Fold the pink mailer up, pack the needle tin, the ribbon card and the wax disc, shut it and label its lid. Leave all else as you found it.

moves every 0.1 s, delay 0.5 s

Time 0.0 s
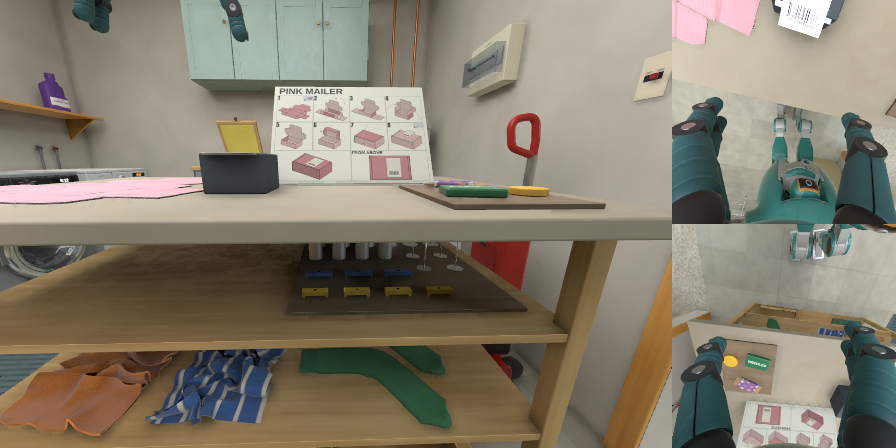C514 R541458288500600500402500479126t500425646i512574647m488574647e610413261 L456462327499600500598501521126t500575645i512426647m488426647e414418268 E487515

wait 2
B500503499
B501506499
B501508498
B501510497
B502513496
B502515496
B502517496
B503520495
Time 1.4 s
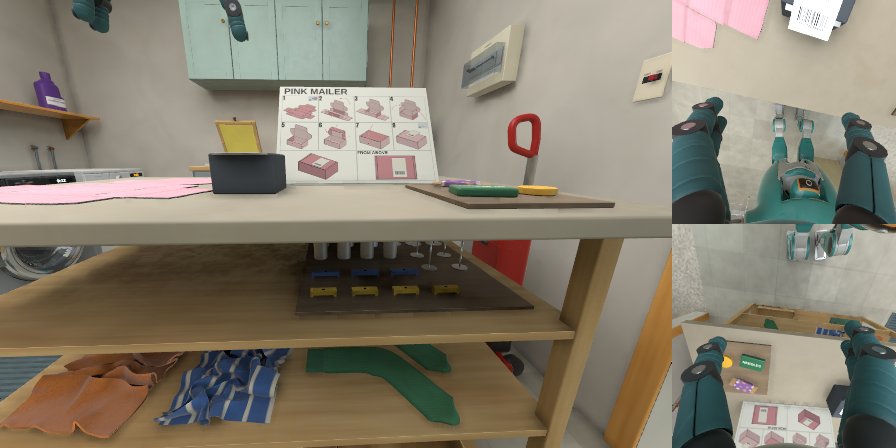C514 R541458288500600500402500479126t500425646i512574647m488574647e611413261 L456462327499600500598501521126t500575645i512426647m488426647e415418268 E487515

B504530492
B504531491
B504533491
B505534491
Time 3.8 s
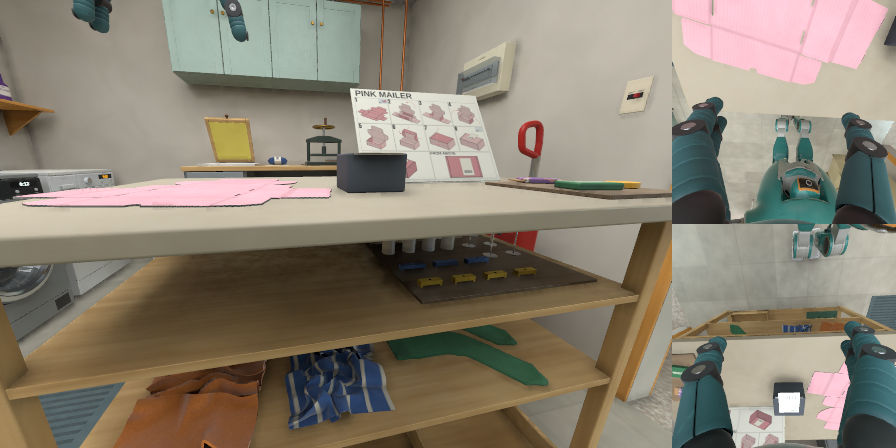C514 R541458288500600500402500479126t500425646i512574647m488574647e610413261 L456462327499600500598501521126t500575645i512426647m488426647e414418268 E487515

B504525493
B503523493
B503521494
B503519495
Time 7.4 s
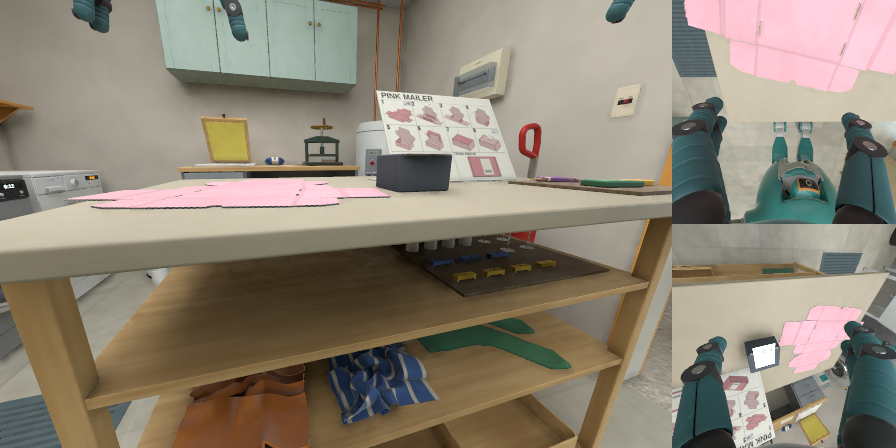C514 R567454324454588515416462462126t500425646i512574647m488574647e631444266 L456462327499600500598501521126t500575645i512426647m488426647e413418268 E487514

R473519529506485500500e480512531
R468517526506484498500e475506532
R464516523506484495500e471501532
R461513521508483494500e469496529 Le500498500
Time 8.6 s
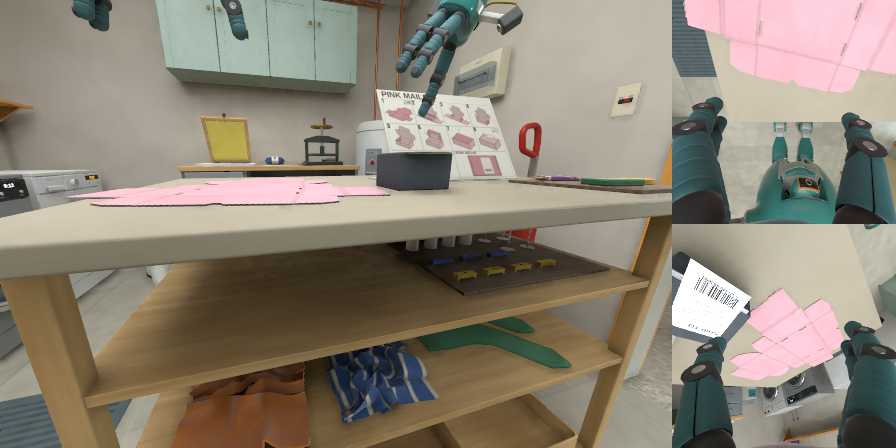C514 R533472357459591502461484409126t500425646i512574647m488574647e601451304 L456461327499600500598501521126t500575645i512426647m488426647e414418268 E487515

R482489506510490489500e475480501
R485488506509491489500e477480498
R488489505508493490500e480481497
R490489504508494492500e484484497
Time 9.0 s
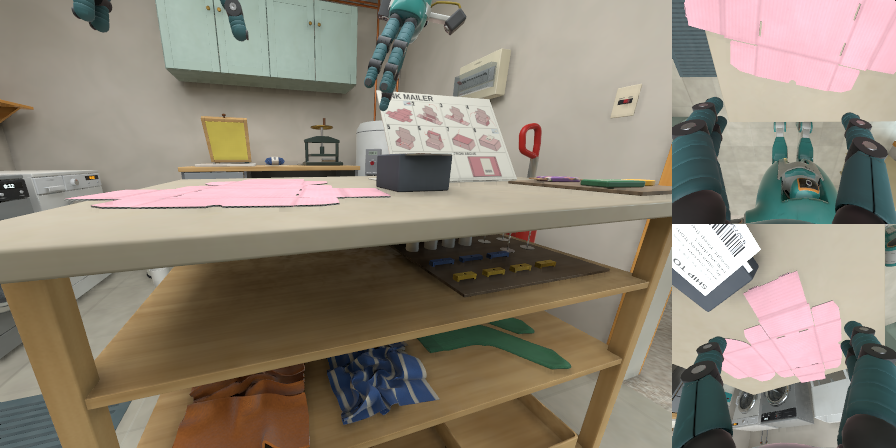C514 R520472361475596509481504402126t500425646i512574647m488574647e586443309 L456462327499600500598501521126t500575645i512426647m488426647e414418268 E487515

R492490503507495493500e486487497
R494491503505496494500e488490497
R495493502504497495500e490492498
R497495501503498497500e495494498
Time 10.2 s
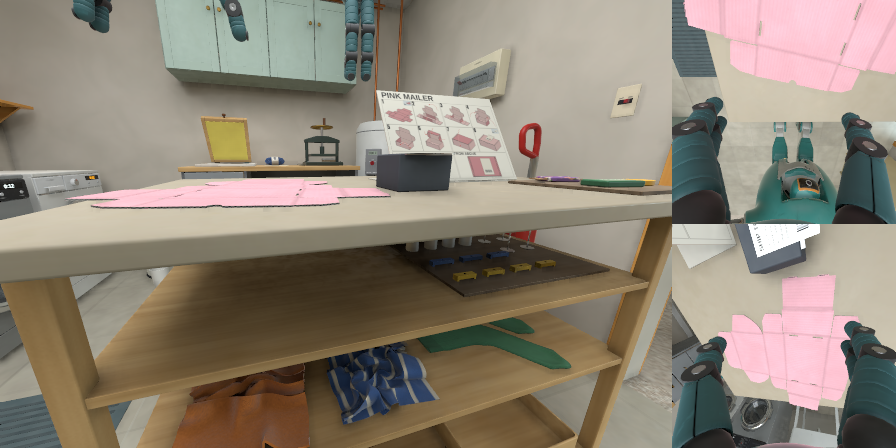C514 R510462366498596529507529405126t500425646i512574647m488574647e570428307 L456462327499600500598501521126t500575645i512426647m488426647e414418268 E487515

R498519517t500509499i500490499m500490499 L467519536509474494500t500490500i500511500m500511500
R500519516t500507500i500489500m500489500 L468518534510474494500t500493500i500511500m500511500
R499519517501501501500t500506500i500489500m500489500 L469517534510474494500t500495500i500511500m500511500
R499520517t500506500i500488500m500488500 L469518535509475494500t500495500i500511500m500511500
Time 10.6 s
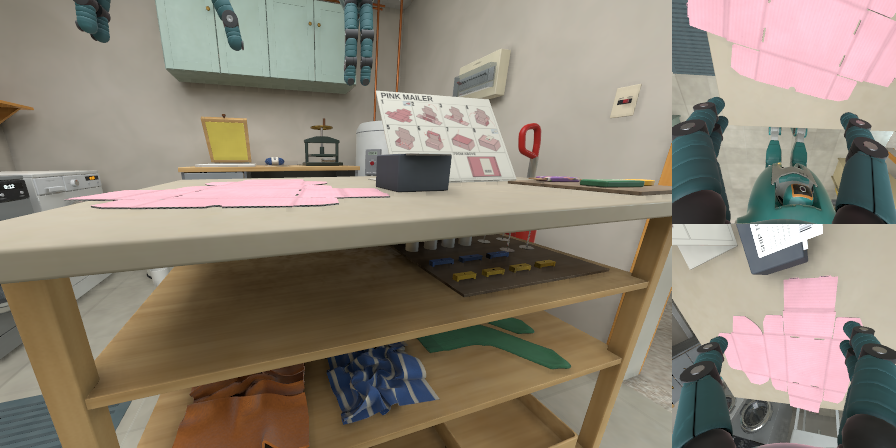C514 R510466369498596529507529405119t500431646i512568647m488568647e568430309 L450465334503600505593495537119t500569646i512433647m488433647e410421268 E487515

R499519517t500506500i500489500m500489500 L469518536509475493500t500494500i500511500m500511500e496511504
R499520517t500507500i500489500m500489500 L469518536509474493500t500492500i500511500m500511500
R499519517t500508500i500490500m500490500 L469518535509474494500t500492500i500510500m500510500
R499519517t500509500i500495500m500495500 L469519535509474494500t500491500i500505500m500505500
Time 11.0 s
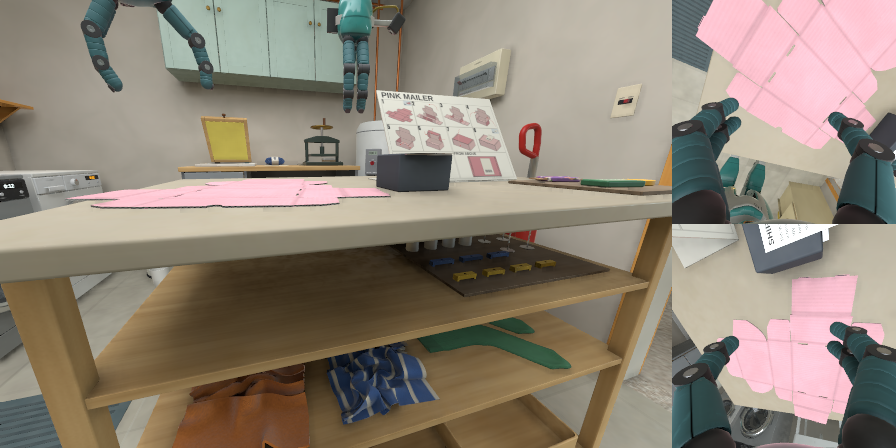C514 R510474377498596529506529405096t500442646i512554647m488554647e565435311 L437473350508597521570479568095t500558646i512446647m488446647e405427269 E487515

R499519517t500509500i500496500m500496500 L470518535510474494500t500491500i500504500m500504500
R499520516t500509500 L470518535510474494500t500491500
R499518515t500499500i500496500m500496500 L472517533509476494500t500501500i500503500m500503500
R500511510t500507499i500491499m500491499 L483511520505486497500t500493499i500509499m500509499
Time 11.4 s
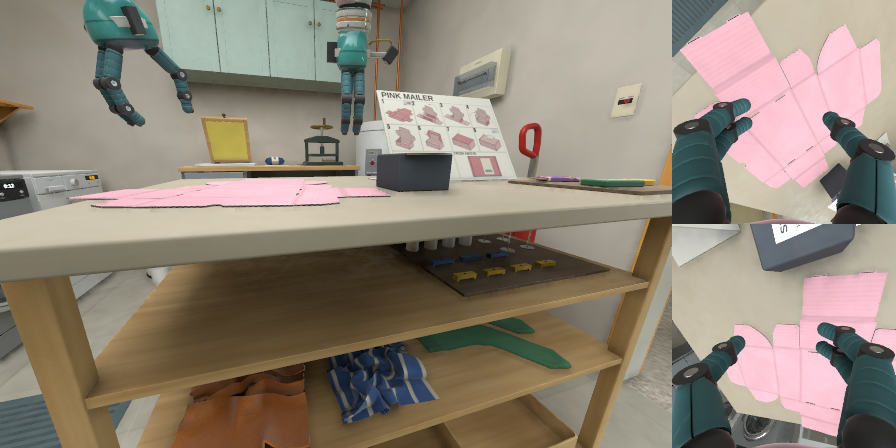C514 R509483384498596529506529405075t500449646i512541647m488541647e560440313 L423481366506593537536464586075t500550646i512459647m488459647e404433272 E487515

Rt500502500i500498500m500498500 L495503506502496500500t500498499i500502499m500502499
Rt500510499i500495499m500495499 Lt500490498i500505499m500505499
Rt500501500i500504500m500504500 Lt500499500i500496500m500496500
R499503501i500504500m500504500 L500503502500500500500
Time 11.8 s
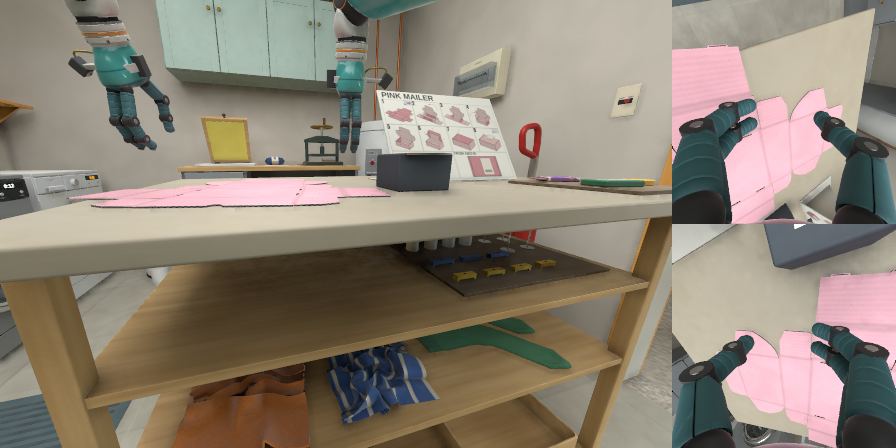C514 R509491391498596529506529405062t500458646i512538647m488538647e554446314 L409489382498587550498450587062t500541646i512462647m488462647e408442278 E487515

R497516508 L500516508t500503501
R496531513 L500530512
R497539510t500499500 L500538509500499500500
R498536504 L500535503
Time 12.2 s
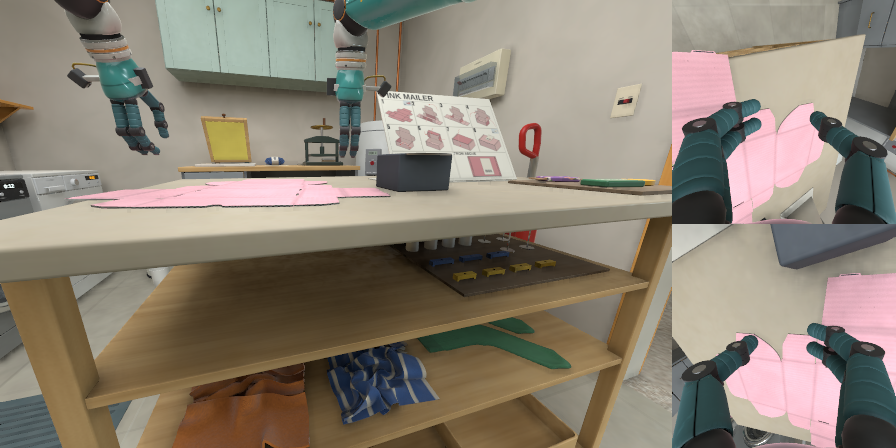C514 R509492392498596530506530405052t500464645i512533646m488533646e553447315 L408489383496586551495448585052t500536645i512467646m488467646e409443279 E487515

R500522501 L500521499
L500506499
hold
hold
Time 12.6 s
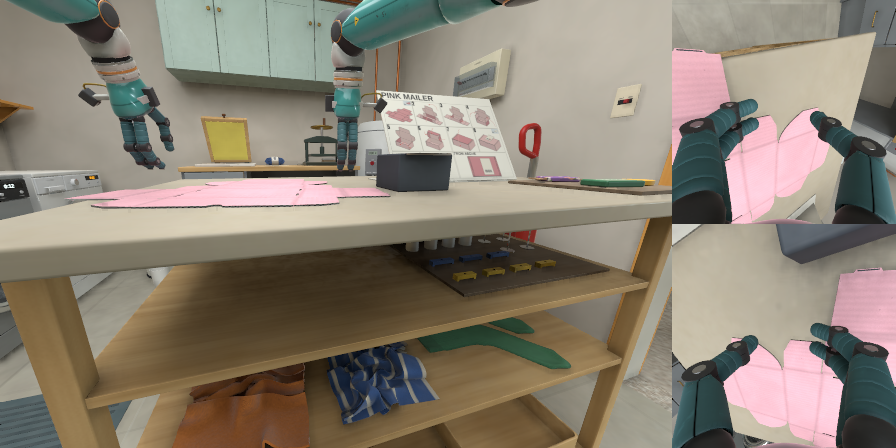C514 R507503396498596529506529405058t500462645i512537646m488537646e548453315 L408500387496586551494449586058t500538646i512463646m488463646e411450282 E487515

hold
R500503500i500502501 L500502501
R500504501 L500504502
Rm500502501 L500505503
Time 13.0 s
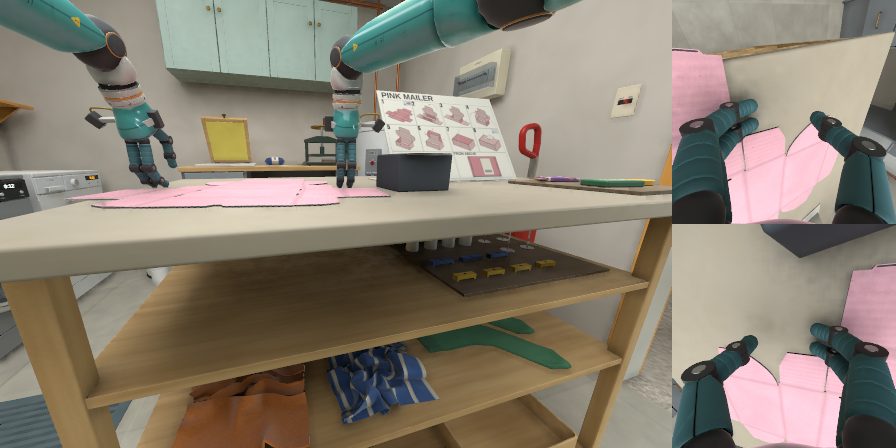C514 R507509396498596529506530405058t500462645i512536646m488537646e549456316 L408506387496586551494448585058t500538646i512463646m488463646e410452282 E487515

R500505501 L499505503
Ri500503501 L499505503
L500505502i500499501m500499501
R499506499 L501505500i500498501m500498501
R498506495500499500500i500504501 L503506496i500497501
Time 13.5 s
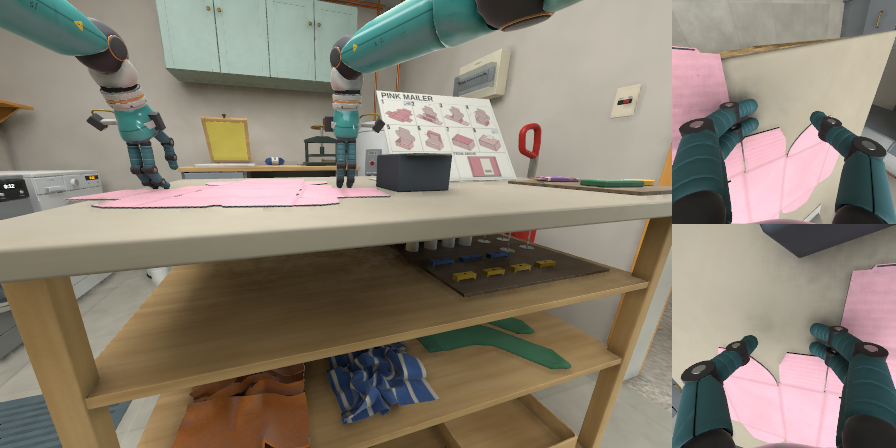C514 R507509396498596529506529405058t500462645i512536646m488537646e548456316 L408507388496586552494448585058t500538646i512463646m488463646e411453283 E487515

R499506492i500505501m500504501 L505507492499500500500i500496501m500496501
R501507490499499500500i500507501m500506501 L505507489498499500500i500494501m500494501
R503507488499499500500i500509501m500508501 L504509486497498500500i500492501m500492501
R504508487499498500500i500510501 L504511483496498499500i500490501m500491501
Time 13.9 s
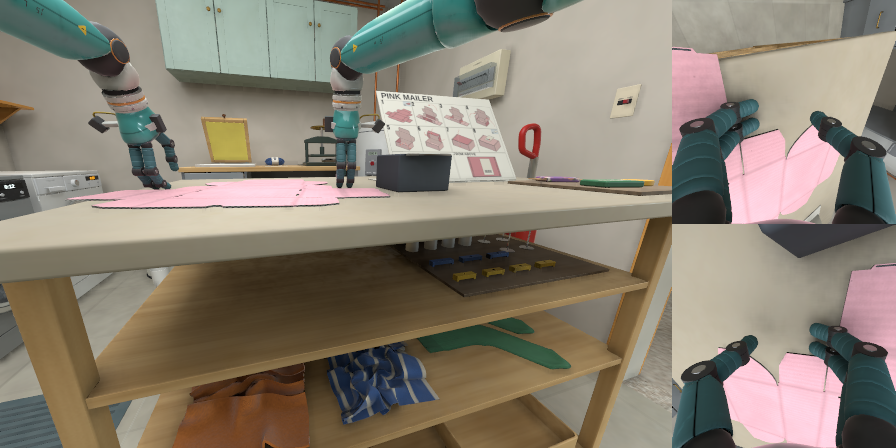C514 R507509396498596529506530405057t500462645i512535646m488535647e549456316 L408507388496586551494448585056t500538646i512465646m488465646e412454283 E487515

R505509485498498499500i500511501m500510501 L506512480495498499500i500489501m500489501
R505510483498498499500i500512501m500511500 L506514478495498500500i500487502m500487502
R505510482498497499500i500513501m500512501 L506515476495498500500i500485502m500485502
R506511481498497499500i500515501m500513501 L507517474494498499500i500483502m500483502
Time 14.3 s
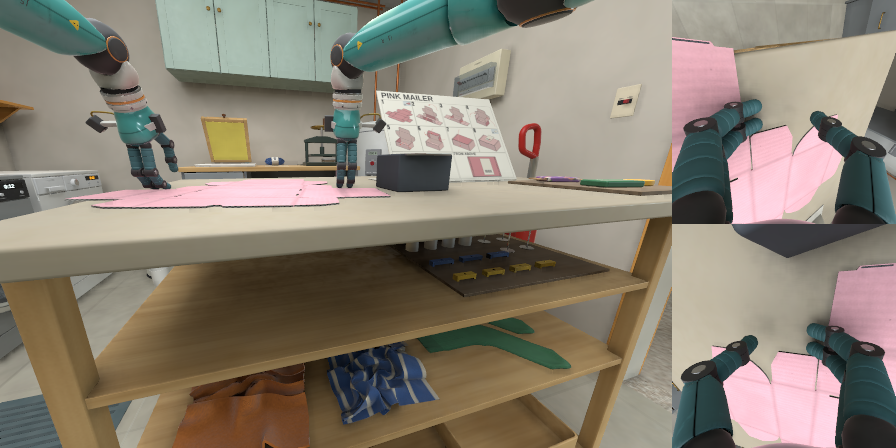C514 R508509392497596529507529405054t500462645i512533646m488533646e556455317 L410508384495586550492450586053t500538646i512468646m488469646e407450280 E487515

R507511479498497499500m500513501 L507518472493498499500i500480502m500480502
R507512478497497499500i500517502m500514501 L507519469493497499500i500478502m500478502
R507512477497497499500i500517502m500515501 L507520467493497499500i500476502m500476502
R507512477i500518502m500516502 L507521466492497499500i500474502m500474502
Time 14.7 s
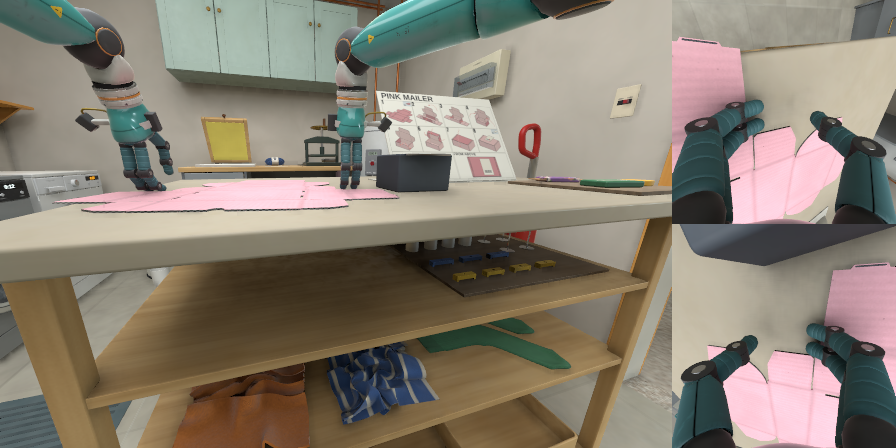C514 R509510385496596527511528404054t500462645i512532646m488533646e564453316 L412509375494589546489454588050t500538646i512471645m488471645e402445276 E487515

R508513476498497499500i500519502 L507522465492497499500i500471502m500472502
R508513476497497499500i500520502m500516502 L507522465492497499500i500469502m500469501
R508513476497497499500i500520501 L507522464492497499500i500467501m500467501
R507513477498497499500i500521501m500516501 L507522464492497499500i500465501m500466501
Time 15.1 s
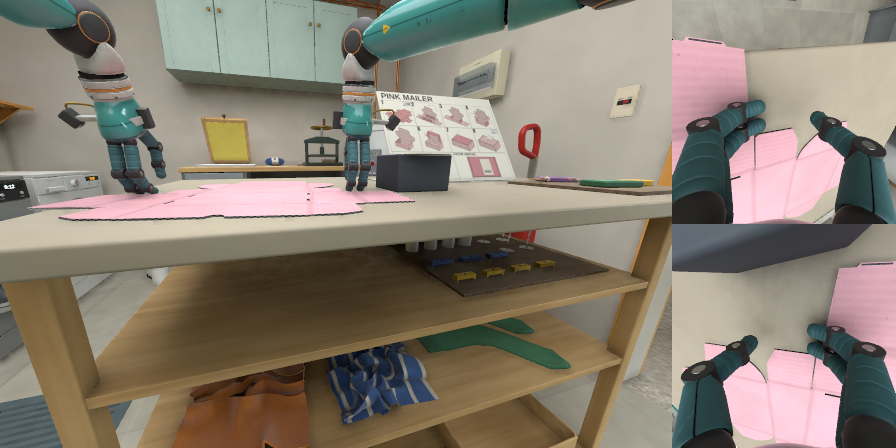C514 R512510376496597525515525404055t500462645i512533646m488534646e573451315 L415510363494592540485460590049t500538646i512472645m488472645e397440271 E487515

R507513477498497499500m500516501 L506522465492497499500i500464501m500464500
R507513478497498499500i500521501m500517501 L505521465493497500500i500463500m500463500
R507512479498498499500 L505520467493497500500i500462500m500463500
R506512480498497499500 L505520468493497499500i500462499m500464499
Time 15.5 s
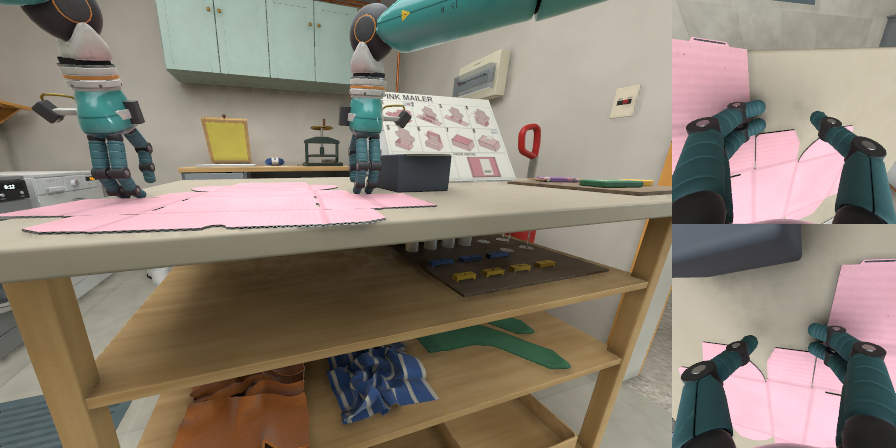C514 R515510367495597522519523404056t500462645i512534646m488536646e580450313 L419510350494595532481467593050t500538646i512472645m488471645e394436265 E487515

R506512482i500520501 L504519470495498499500
R505511483499498499500 L504518472496498500500m500468498
R505511484499498499500m500513501 L503517475496498500500i500471498m500473498
R504510487499499499500i500518500m500511501 L502516479497498500500i500475498m500478498
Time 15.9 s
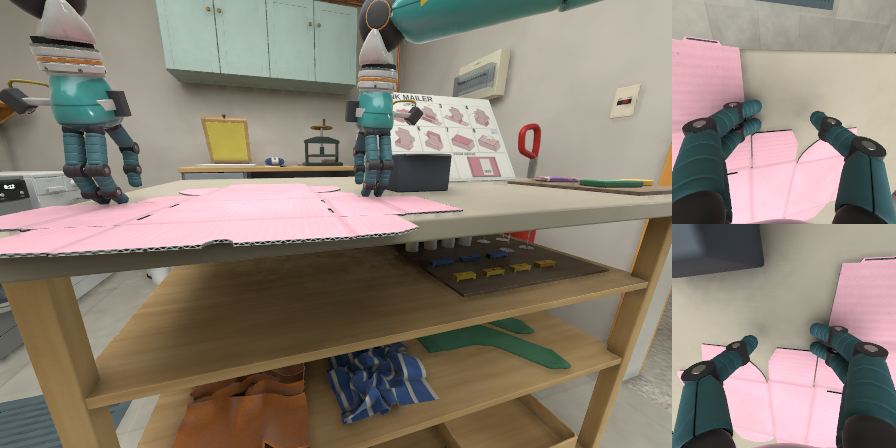C514 R517510358494598520523520405059t500462645i512537646m488538646e586449311 L422510338494597525477475594057t500538646i512465646m488465646e391434260 E487515

R503510492i500517500 L500516486i500481499m500483499
Ri500515500m500509500 Li500485499m500489500
Ri500513500m500508500 Li500489500m500494501
Ri500512500m500507500 Li500491500m500497501
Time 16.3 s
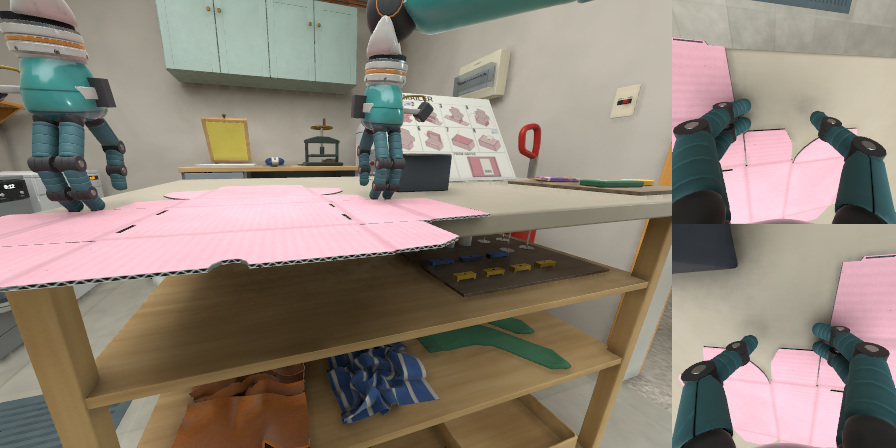C514 R519510351494598517526518405062t500462645i512539647m488541647e590448310 L425509328496598518474481595070t500538646i512453647m488451646e388432257 E487515

Ri500511500m500506500 Li500494501m500500501
Ri500510501m500505501 L498515497i500496501m500502501
R501504498m500504501e504505500 L498509497i500498501m500504501e493507499
R502494498501500500500i500509501e505505500 L497500498i500499501m500506501e489510498
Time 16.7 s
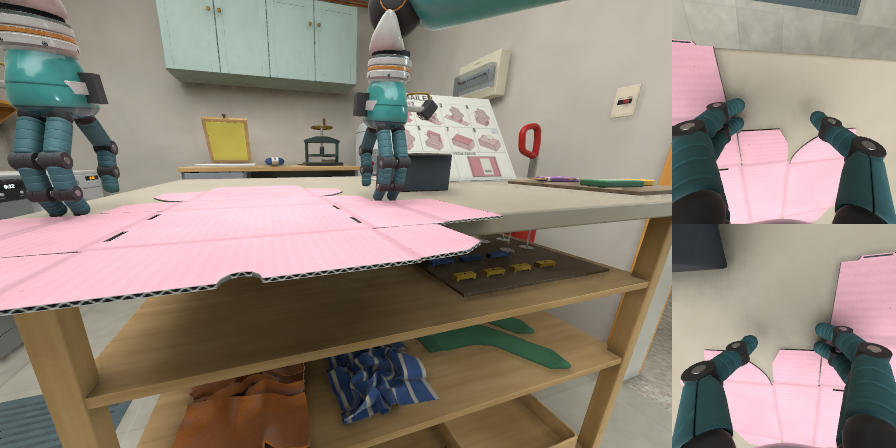C514 R519510349495598517526517405063t500462645i512542647m488542647e590448309 L425509325496599516473484595073t500538646i512449647m488447647e388432256 E487515

R501482500m500502500e504499498 L497487500i500500501m500507501e489506496
R500472500i500494499m500495499e501493498 L499474500503500501500i500506500m500509500e491501495
R500471500501500500500i500489499m500493499e499489497 L499470499i500510499m500508499e494496495
R500477500501500500500i500489499e498488497 L499477499i500510499e497493497
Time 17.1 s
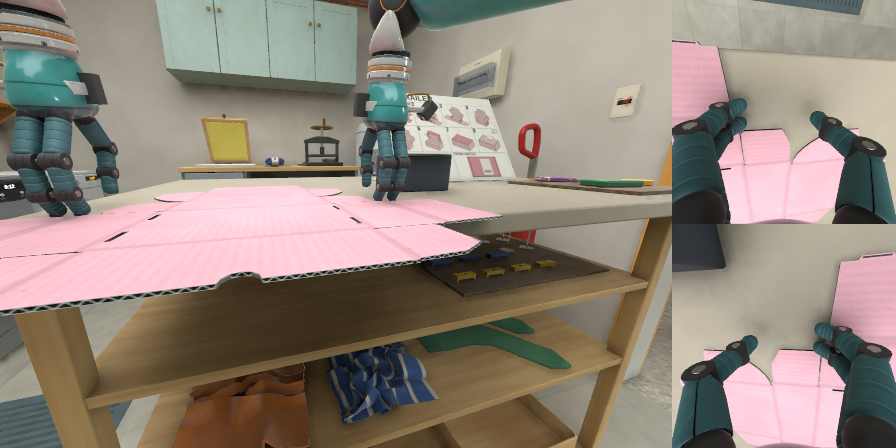C514 R519511349495599516526517405064t500462645i512543647m488542647e591450309 L426510324496599515473485595069t500538646i512453647m488451647e387434256 E487515

R500481500e498488496 L500482500m500503499e499494498
R500486500e497490496 L500486500e500498499
R500494500499500500500e496494495 Le501502500
R500504500498500500500e497503498 L500504500499500500500e501509501
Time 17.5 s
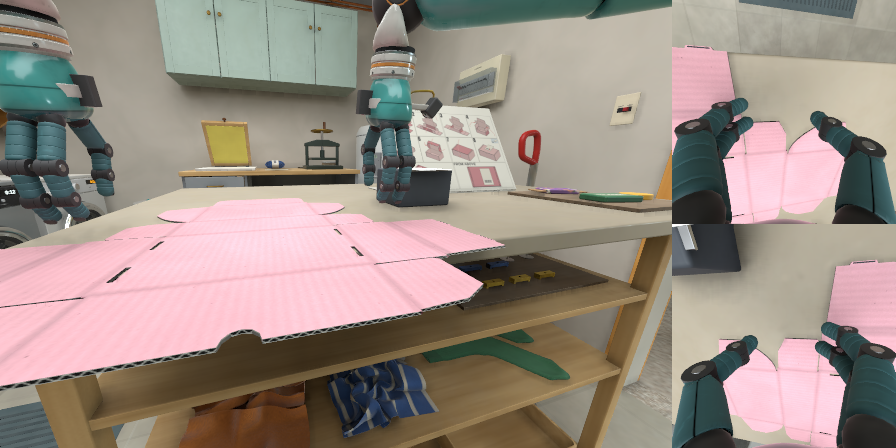C514 R520509347495598518526519405064t500462645i512544647m488541647e592457307 L425510322495598518473482595064t500539646i512456648m488459648e383444253 E487515

Re499505500 L500506500e500508502
hold
hold
hold
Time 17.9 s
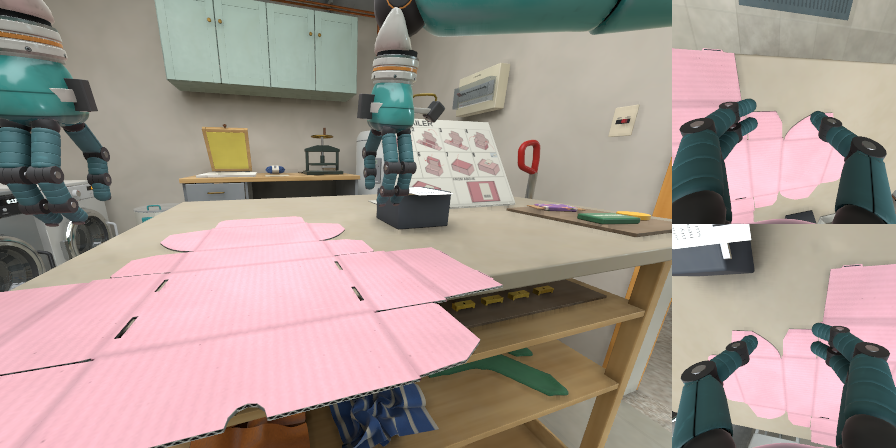C514 R520513346495598518526519405060t500462645i512538647m488538647e591464304 L425514321495598518474481595059t500539646i512462647m488462647e384454251 E487515

B498500500
B488499501
B474498502
B464497502
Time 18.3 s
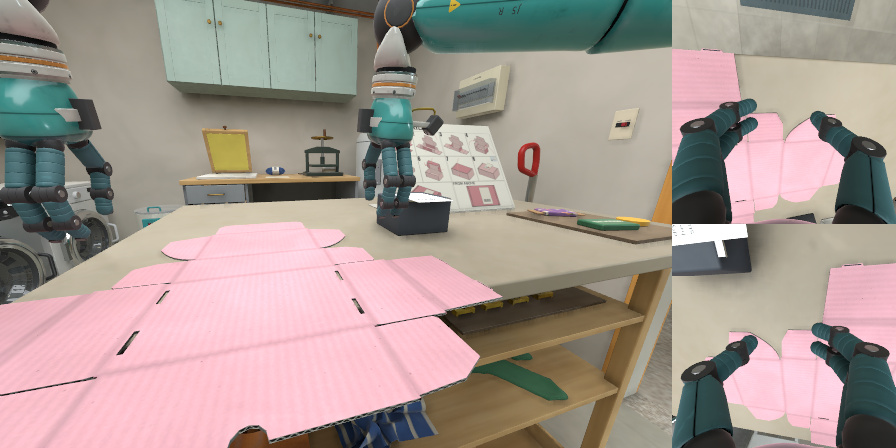C514 R520515346495598517526518405060t500462645i512538647m488538647e591465304 L426516321495598517474482595059t500539646i512462647m488462647e384457251 E487515

B466497502
B479499501
hold
R498505506
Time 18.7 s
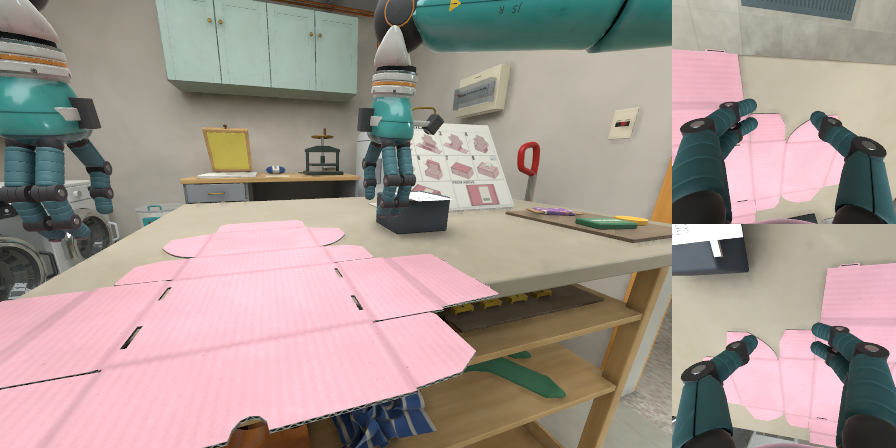C514 R520516346495599516526517405060t500462645i512538647m488538647e591465302 L426517321495599516474483595059t500539646i512462647m488462647e384456250 E487515

L499502503499499499500
hold
L501498498500500500500
hold
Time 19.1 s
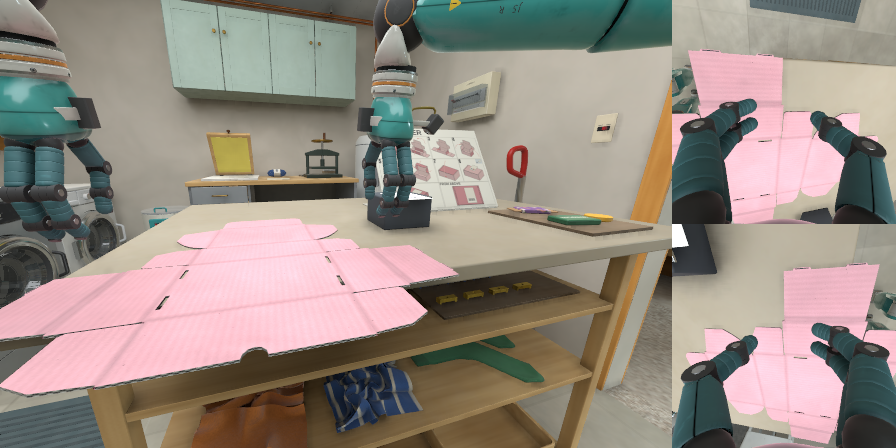C514 R520515346495598517526518405060t500462645i512538647m488538647e590466304 L426516321495598518474482595059t500539646i512462647m488462647e384457252 E487514

hold
L500501500
hold
hold
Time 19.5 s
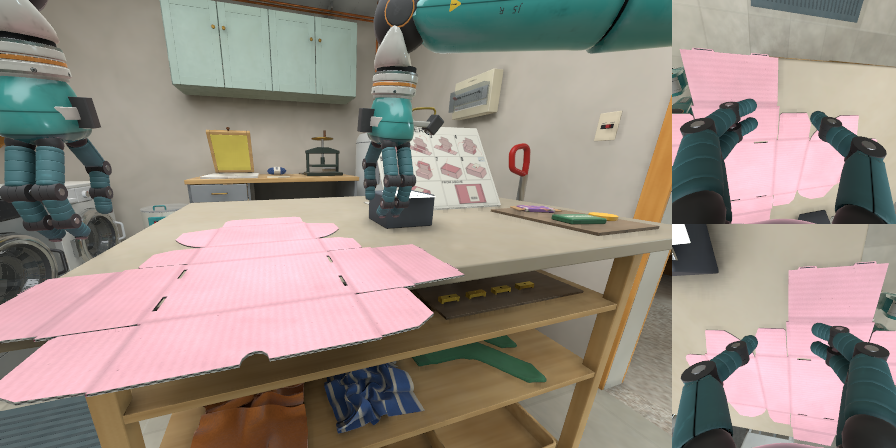C514 R520515346495598517526518405060t500462645i512538647m488538647e591466304 L426516321495598517473483595059t500539646i512462647m488462647e384457251 E487515

R486504486496500503500t500494500i500505500m500505500 L499501506495492492500t500495500i500505500m500505500
R471508471493499506500 L498503511490484485500
R466509466492499507500 L497504512488482483500t500495500i500505500m500505500
R467508467492500507500t500498500 L497503512488482482500t500495499i500504499m500504499
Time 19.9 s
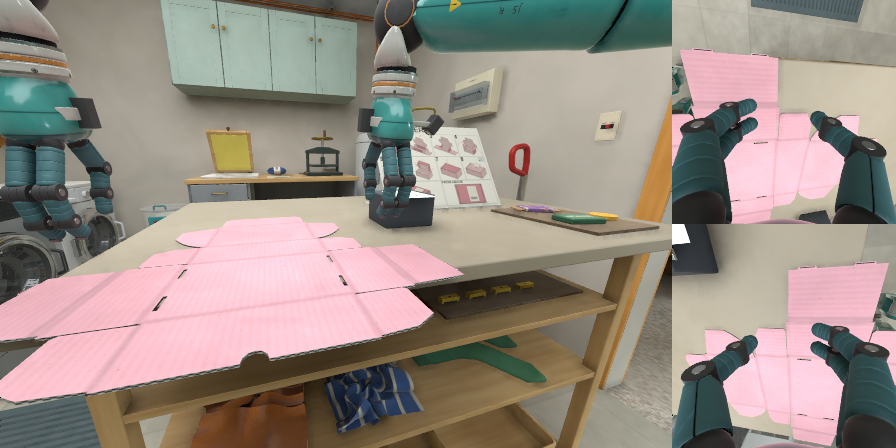C514 R520515346495598517526518405060t500462645i512538647m488538647e591465304 L426516321495598517473483595059t500539646i512462647m488462647e384457251 E487515

R467509466492500507500 L497503512488481482500t500499500i500501500m500501500
R467510466491499507500 L497504512488481483500i500501500m500501500
R467509466491499507500 L498504511488482483500
R468511468492499507500 L497505511488482483500
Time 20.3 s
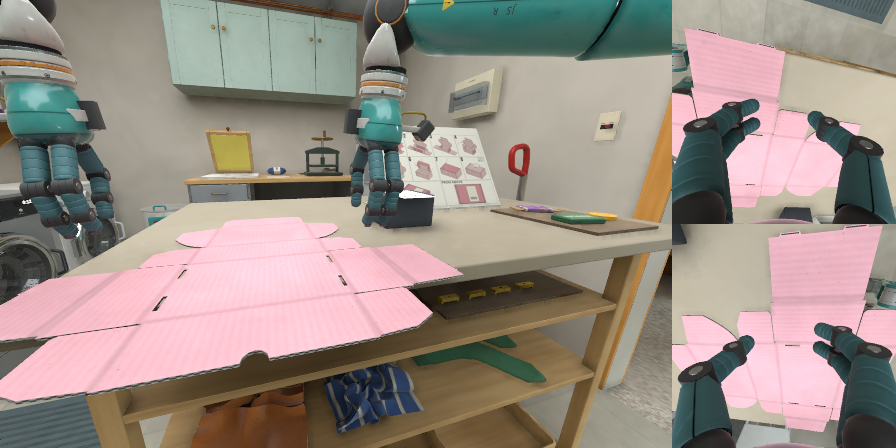C514 R510518335488599509526512404069t500456645i512542647m488542647e588468305 L425517324511599505454501589051t500534646i512466647m488466647e386460254 E487515

R475521475492499508500 L497504511489482483500
R484529484492500507500 L497505511489482483500
R492524492495500504500 L498504511488481482500
R498512498499500502500 L498505510488481482500
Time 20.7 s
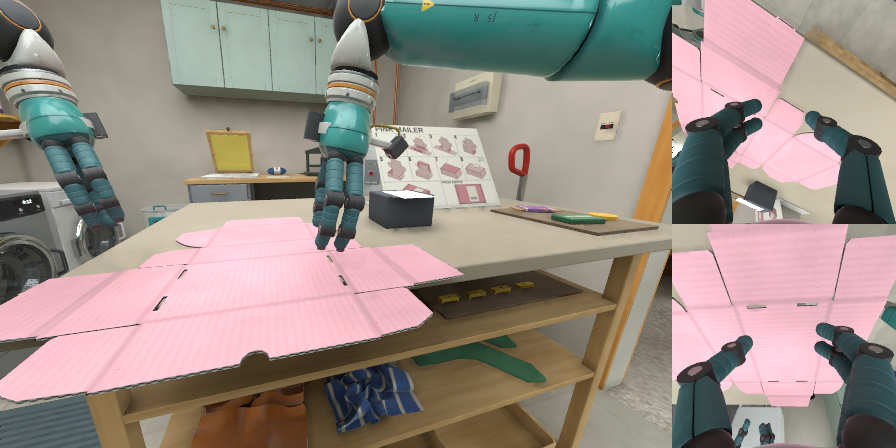C514 R495522320478597496526502403070t500456645i512543647m488543647e581474306 L425519329538592493435532569048t500533646i512468647m488468646e390466259 E487515

R501505499504500502500 L497507509488482483500
R501503498508500502500 L498510507488482483500
R501503498510500502500 L499511504488482483500
R501504498511500502500 L498512501489483484500
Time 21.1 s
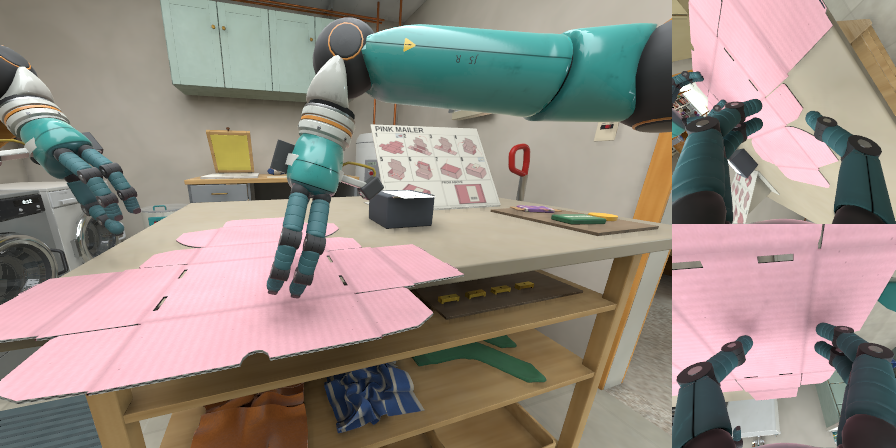C514 R487532312469594486527494404070t500456645i512543647m488543647e579483306 L424520334563577492432560541048t500533646i512468647m488468646e396473265 E487515

R501505498511500502500 L498507500494489490500
R501505498509500502500 L501502501498496497500
R501504499506500502500 L518502506
L535504511
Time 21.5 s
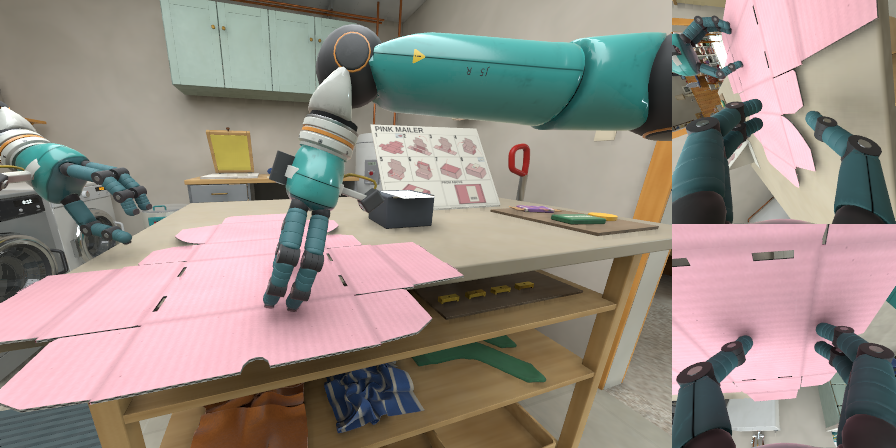C514 R487533311466594495527505404070t500456645i512543646m488543647e581483305 L424523338582557500443582510048t500533646i512468647m488468646e402481268 E487515

L542504512
R501504502499500499500 L542503512
R500503503493500498500 L543503512
R500502504487500496500 L539502512501500500500
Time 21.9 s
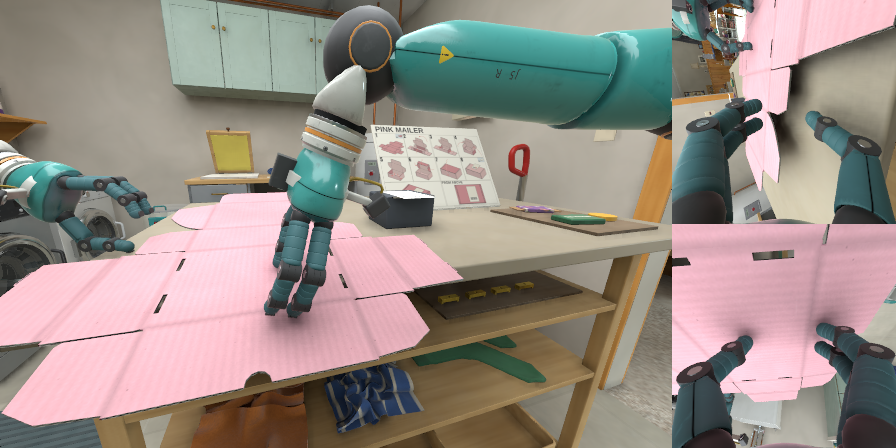C514 R487533310462592508526518405070t500456645i512543646m488543647e584484305 L427525339587549505451587500048t500533646i512468647m488468646e399485266 E487515

R500502505485500496500i500501501 L524501506505502501500
R499501504485500496500 L509497499509503501500
R499503503484500495500t500499501 L503496495509504501500
R499505502484499496500i500499500 L502495495508504501500t500497499
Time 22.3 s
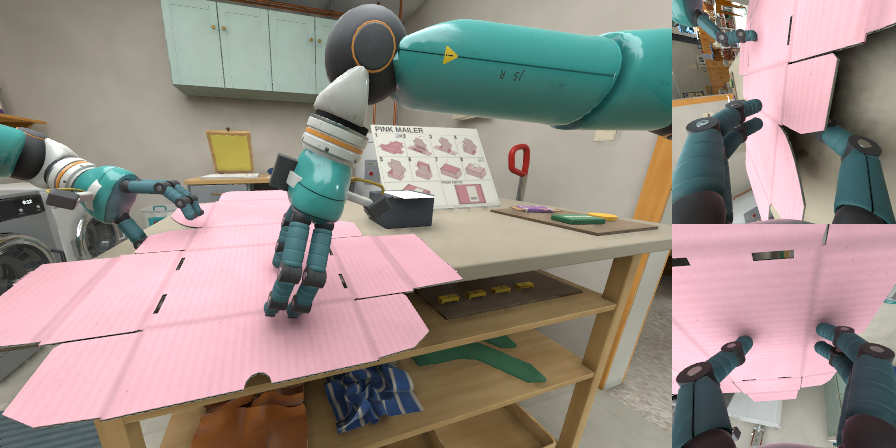C514 R487533311463593504526514405070t500456645i512543646m488543647e584483305 L446527344587550505450587500048t500533646i512468647m488468646e402487267 E487515

R500506501490499497500t500498501 L502496498505502501500
R501508498495499498500t500497501 Lt500494499
Rt500496501 Lt500493500
Lt500493500
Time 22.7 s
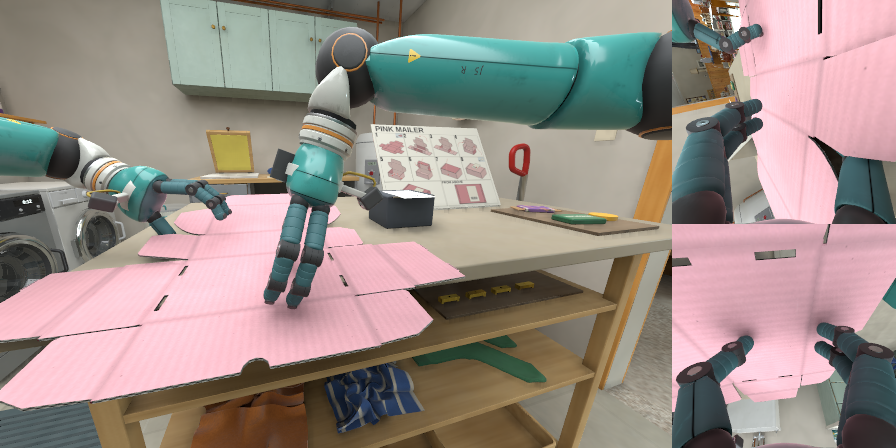C514 R487532312469594483526492404069t500457645i512544647m488543647e578483306 L452527344586551506449585510051t500536646i512468647m488468646e401488266 E487515

L501497500501501499500t500492500
Rt500496502 L501496499504502500500
L502495497508504501500t500493499
Rt500495502 L502494495510505502500t500493499
